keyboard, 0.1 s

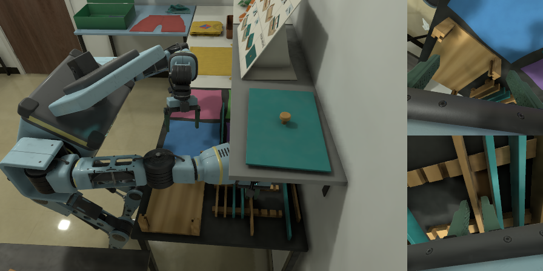R 154 881 585, 0 100 0, -100 0 9, 21. L -104 745 820, -4 94 -33, 94 15 31, 110. Base. Camera 910, -2 70 72, 100 3 0

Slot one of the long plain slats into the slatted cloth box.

R> x21
